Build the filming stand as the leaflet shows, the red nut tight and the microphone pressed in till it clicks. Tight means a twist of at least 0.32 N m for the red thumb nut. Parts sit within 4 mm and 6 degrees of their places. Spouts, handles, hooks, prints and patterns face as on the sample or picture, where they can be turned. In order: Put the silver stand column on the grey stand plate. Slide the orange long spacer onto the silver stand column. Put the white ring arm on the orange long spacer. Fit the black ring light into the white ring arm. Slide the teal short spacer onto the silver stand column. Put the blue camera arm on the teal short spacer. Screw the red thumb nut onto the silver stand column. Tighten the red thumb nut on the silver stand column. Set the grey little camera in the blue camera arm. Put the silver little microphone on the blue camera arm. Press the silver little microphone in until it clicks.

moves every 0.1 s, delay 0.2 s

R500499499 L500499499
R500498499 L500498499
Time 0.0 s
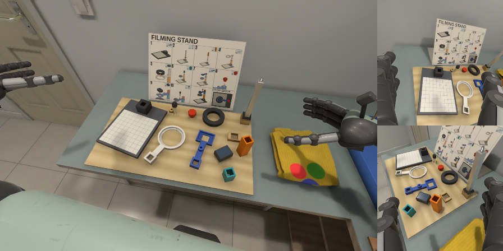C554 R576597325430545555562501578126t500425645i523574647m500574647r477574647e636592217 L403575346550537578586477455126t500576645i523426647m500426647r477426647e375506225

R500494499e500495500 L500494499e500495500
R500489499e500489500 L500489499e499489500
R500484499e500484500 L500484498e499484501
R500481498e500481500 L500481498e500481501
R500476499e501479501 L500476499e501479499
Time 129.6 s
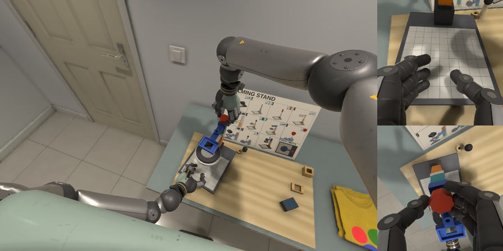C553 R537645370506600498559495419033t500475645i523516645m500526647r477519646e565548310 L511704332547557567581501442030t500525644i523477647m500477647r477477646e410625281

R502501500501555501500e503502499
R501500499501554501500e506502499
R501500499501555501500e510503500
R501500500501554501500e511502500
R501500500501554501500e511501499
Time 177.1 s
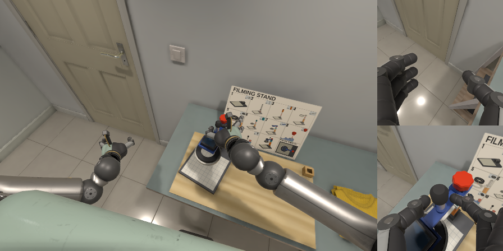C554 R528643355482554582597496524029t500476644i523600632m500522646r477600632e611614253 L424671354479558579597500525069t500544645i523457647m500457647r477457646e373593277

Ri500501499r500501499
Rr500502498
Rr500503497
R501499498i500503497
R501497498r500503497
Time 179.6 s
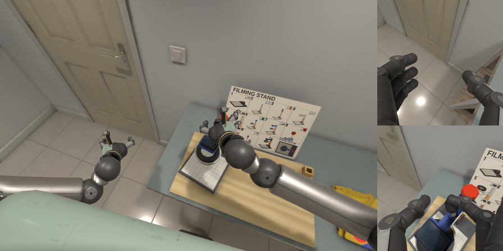C553 R521633355481550584597496524025t500476645i523600632m500519644r477600631e611612261 L424671355480557579597500525069t500544645i523457647m500457647r477457646e374593278

R504524498m500513506
R504519498m500514506
R504511499m500514506
R504500499
R504490496t500497500m500516504e496507493
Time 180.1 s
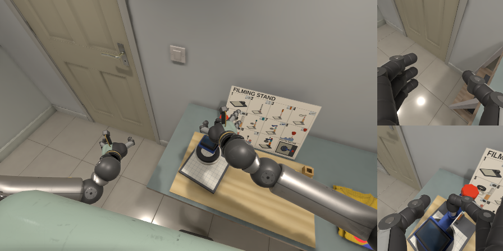C553 R522632354482552584597495524029t500476645i523600632m500522647r477600631e610612260 L424671354480557579597500525069t500544645i523457647m500457647r477457646e374593278

R505482489t500494500m500518502e499506490
R505477477t500490500m500507498e503504486
R507478463t500489499m500501496e510500482
R508481459t500489500m500499497e514496482
R508484464m500500498e515493485
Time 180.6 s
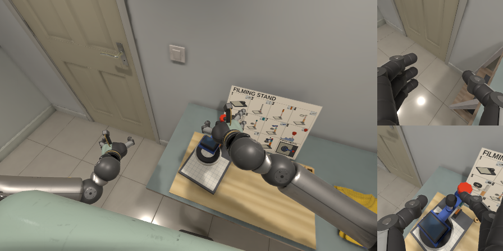C554 R524623343482554582597496524052t500468645i523600632m500538649r477600631e612613252 L424670353479558579597500525069t500544645i523457647m500457647r477457646e373593276

R506489473e512492491
R504493482t500498500e509493495
R502496491e505496498
R501498496e502498499
Re500500499
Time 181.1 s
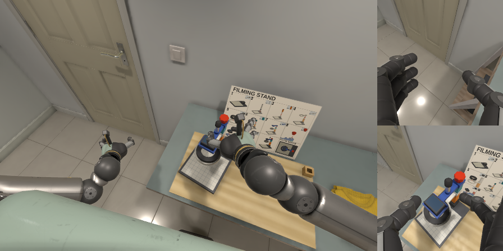C554 R527618331482554582597497524059t500461645i523600632m500538647r477600631e618610248 L424670354479558579597500525069t500544645i523457647m500457647r477457646e373593277

hold
hold
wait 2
R501501498e503494503
Re504493504
hold
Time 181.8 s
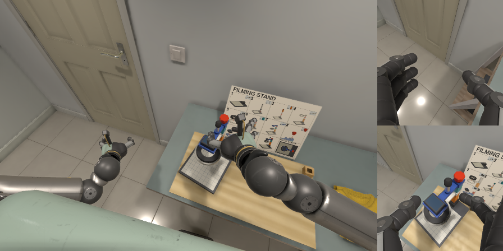C554 R527618331482554582597497524059t500461645i523600632m500538647r477600631e619609249 L424670354479558579597500525069t500544645i523457647m500457647r477457646e373593277

hold
hold
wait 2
R500500498
hold
hold
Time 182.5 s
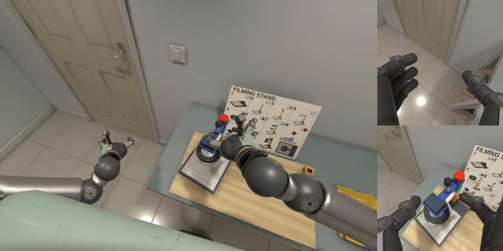C554 R527618331482554582597497524059t500461645i523600632m500538647r477600631e620607250 L424670354479558579597500525069t500544645i523457647m500457647r477457646e373593277

hold
hold
hold
hold
hold
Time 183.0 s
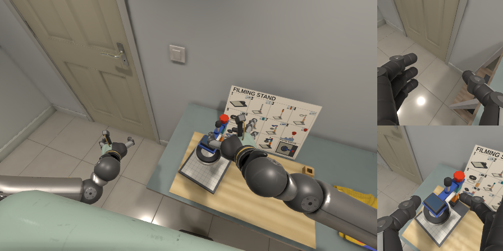C554 R527618331482554582597497524059t500461645i523600632m500538647r477600631e620607250 L424670354479558579597500525069t500544645i523457647m500457647r477457646e373593277

hold
hold
hold
hold
hold
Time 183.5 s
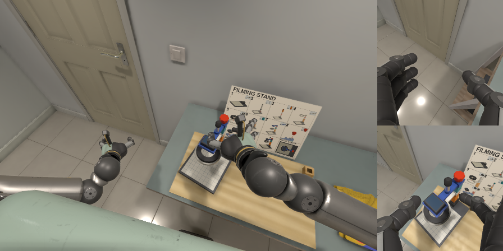C554 R527618331482554582597497524059t500461645i523600632m500538647r477600631e620607250 L424670354479558579597500525069t500544645i523457647m500457647r477457646e373593277

done
